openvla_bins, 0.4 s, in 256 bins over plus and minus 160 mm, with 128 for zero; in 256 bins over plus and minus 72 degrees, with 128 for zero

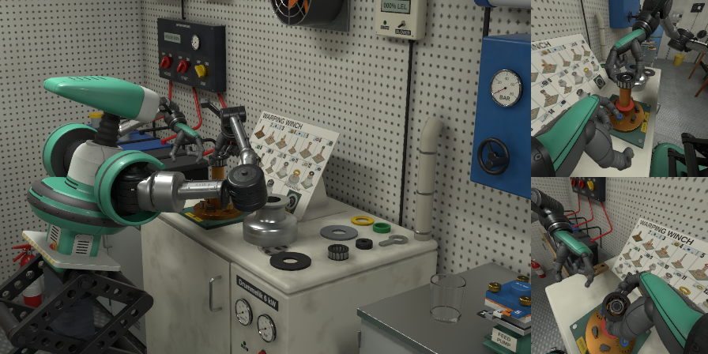R -146 -59 2261, -44 78 44, 42 -26 87, 51, tips 16 13 125, 24 79 125, 6 79 126, -10 42 56, -22 41 51. L -257 -53 2357, -14 94 -32, -96 -5 26, 44, tips 15 -7 120, 15 -87 121, 7 -43 74, -10 -40 66, -21 -39 60. Base. Camera 1595, 0 -96 -29

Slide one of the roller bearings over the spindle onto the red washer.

128 132 129 128 128 128 98 128 128 128 128 128 128 128 128 128 128 128 128 128 128 128 128 128 128 128 128 128 115 128 128 128 128 128 128 128 128 128 128 128 128 128 128 128 128 128 128
